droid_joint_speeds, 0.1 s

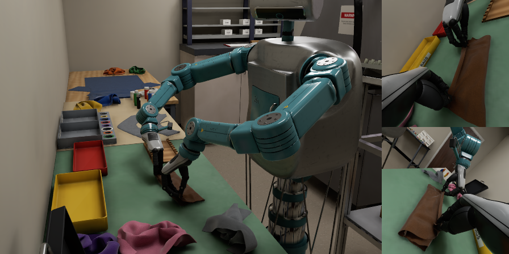R joints 76 36 -96 82 125 -39 -68, 485 -75 40, 1 21 -98, 6 98 21, 0, tips 15 40 125, 23 51 126, 5 50 126. L joints 76 36 -95 108 47 -63 56, 453 96 38, -16 8 -98, -89 42 18, 0, tips 16 -44 122, 21 -57 125, 4 -53 123. Torso joints 341. Base. Camera 712 1114 589, -27 -91 -31, -96 28 0

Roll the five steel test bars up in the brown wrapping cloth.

[-0.44, -0.22, 0.59, -0.85, 0.57, -0.76, -1.08, 1.00, 0.000, 0.000, 0.000, 0.000, 0.000, 0.000, 0.000, 0.000, 0.000, 0.10, -0.22, 0.01, -0.55, 0.70, -0.13, -0.51, 1.00, 0.000, 0.000, 0.000, 0.000, 0.000, 0.000, 0.000, 0.000, 0.000, 0.000, 0.000, 0.000, 0.00]
